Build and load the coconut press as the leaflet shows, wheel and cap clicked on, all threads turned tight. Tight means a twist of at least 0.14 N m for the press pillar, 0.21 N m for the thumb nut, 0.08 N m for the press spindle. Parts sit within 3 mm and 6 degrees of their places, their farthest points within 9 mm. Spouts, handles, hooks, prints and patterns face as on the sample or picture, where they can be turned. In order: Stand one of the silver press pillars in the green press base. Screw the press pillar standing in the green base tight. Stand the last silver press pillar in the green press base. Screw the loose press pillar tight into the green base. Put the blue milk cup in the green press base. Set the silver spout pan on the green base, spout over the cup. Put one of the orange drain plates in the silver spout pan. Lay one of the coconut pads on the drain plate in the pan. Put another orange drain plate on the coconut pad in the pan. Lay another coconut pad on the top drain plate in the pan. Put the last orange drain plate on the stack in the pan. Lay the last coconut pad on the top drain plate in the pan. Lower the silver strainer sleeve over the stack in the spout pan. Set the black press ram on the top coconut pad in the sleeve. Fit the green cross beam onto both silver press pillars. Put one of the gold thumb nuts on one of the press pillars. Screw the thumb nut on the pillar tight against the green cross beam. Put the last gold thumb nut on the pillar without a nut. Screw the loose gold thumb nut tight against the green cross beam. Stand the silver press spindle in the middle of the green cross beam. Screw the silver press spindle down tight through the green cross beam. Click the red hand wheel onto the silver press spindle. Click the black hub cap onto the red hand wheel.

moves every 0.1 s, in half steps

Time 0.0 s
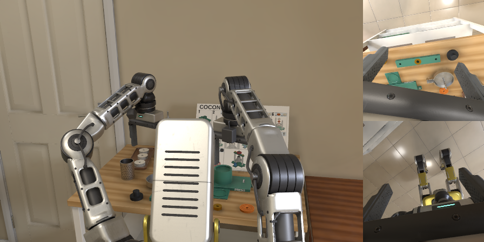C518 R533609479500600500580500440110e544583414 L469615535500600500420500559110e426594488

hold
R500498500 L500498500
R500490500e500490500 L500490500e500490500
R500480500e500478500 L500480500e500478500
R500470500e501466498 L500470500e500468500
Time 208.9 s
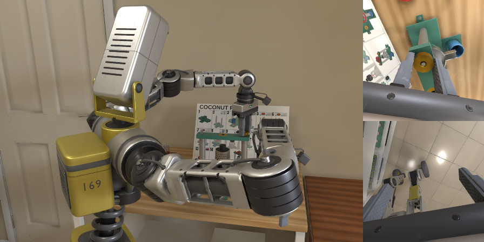C518 R552631459500600500538500407110e536575388 L558627595499600500426499433031e486572587

L498500499500610500500e498502504
L500500500500614500500
L501500498500612500500
L501500498500610500500
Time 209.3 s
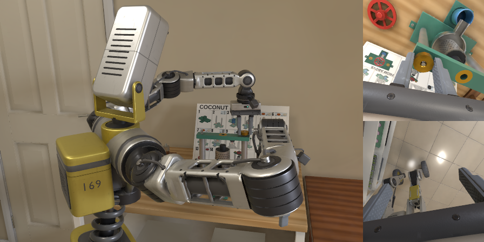C518 R552631459500600500538500407110e536575388 L558627595499600501401499511031e486573588

L501500498500612500500e494504504
L501500498500612500500
L501500498500612500500
L501500498500612500500e497502503
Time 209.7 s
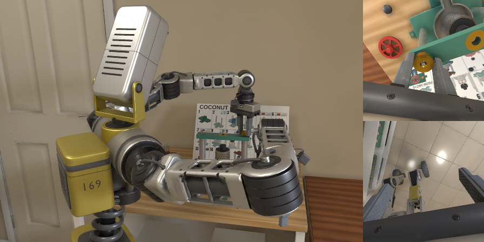C518 R552631459500600500538500407110e536575388 L558627595500600501442499581031e486575589

L501500498500612500500
L501500498500610500500
L501500498500610500500
L501500498500612500500e499502502
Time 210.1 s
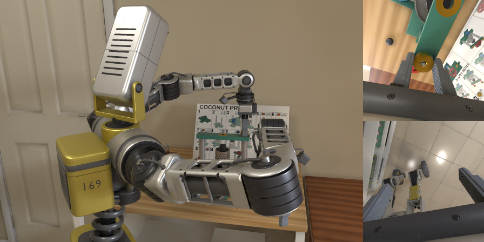C518 R552631459500600500538500407110e536575388 L558627595501600500521499598031e485576589

L501500498500612500500
L501498498500612500500
L501498498500610500500
L501498498500610500500e498502499
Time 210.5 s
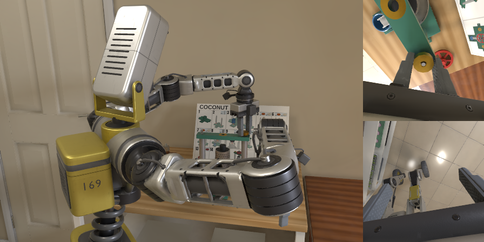C518 R552631459500600500538500407110e536575388 L558627595501600500587500550031e486577590

L501498498500612500500
L502498496500612500500
L500498496500612500500e500502500
L499498497500612500500
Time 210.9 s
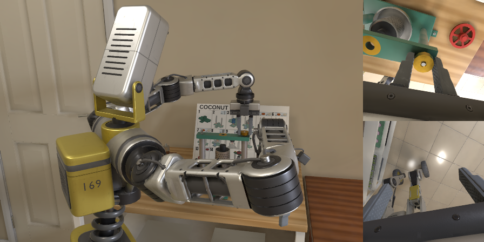C518 R552631459500600500538500407110e536575388 L558627595500600499595500469031e486578590

L499498497500610500500
L499498497500610500500e503502499
L499498497500612500500
L499498497500604500500
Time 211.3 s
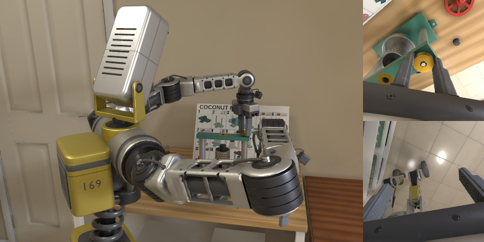C518 R552631459500600500538500407110e536575388 L558627595499600499541500409031e486579590

L499498497500566500500
hold
hold
hold
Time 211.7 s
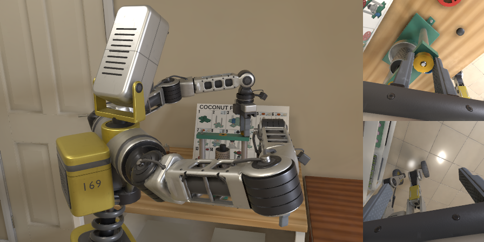C518 R552631459500600500538500407110e536575388 L558627595499600499523500403031e486579590

L499498497500498500511
L499500497500490500500
L500500500500452500500e498492499
L501502503500412500500
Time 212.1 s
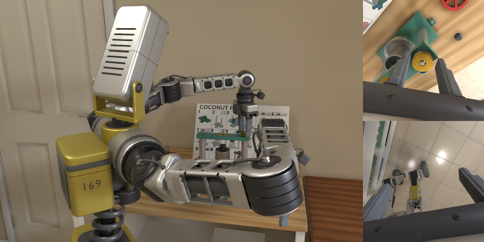C518 R552631459500600500538500407110e536575388 L558627594500600499546499411042e486579589

L500500500500392500500
L500500500500388500500
L500500500500390500500e498492499
L500500500500390500500
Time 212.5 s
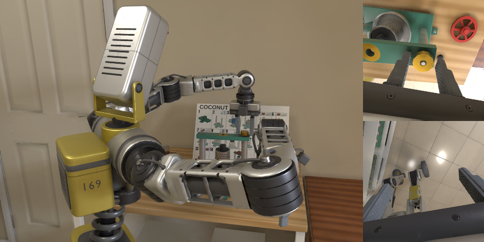C518 R552632459500600500538500407110e536575388 L558627594500600499597500474042e486578590

L500500500500390500500
L500500500500390500500e496494500
L499500502500388500500
L500498500500388500500
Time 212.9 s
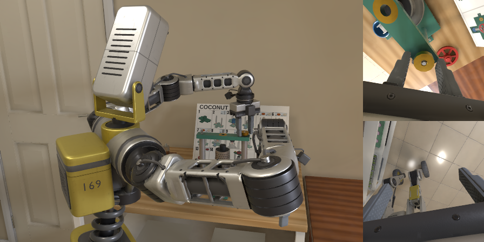C518 R552631459500600500538500407110e536575388 L558627594501600500584499554042e485577590

L500500500498390499500e500494500
L500502500498390499500
L499500502500390500500
L500500500500390500500e502492496
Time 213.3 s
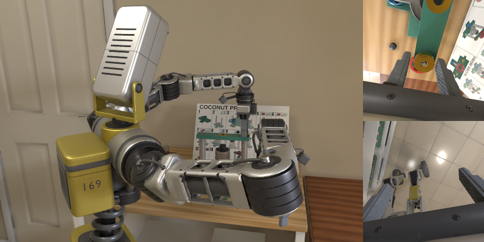C518 R552631459500600500538500407110e536575388 L558627594501600500517500599042e485576590

L500500500500390500500
L500498500500390500500
L500500500500388500500e500492496
L500500500500388500500
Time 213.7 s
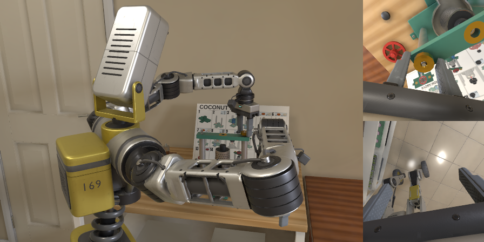C518 R552631459500600500538500407110e536575388 L558627595500600501438499578042e486574589

L500500500498390499500
L500500500498390499500e502494496
L500500500500390500500
L500498500500390500500
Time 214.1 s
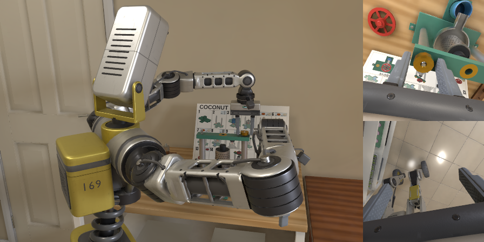C518 R552631459500600500538500407110e536575388 L558627594500600501400499507042e486573588

L500500500500390500500e502492495
L500502500500390500500
L500500500500390500500
L500500500500396500479
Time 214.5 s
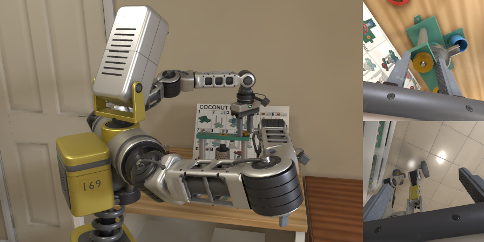C518 R552631459500600500538500407110e536575388 L558627595499600500427499431042e486572587

L500500500500434500500e500492496
L498500499500482500500
L498500499500542500500
L498500499500588500500
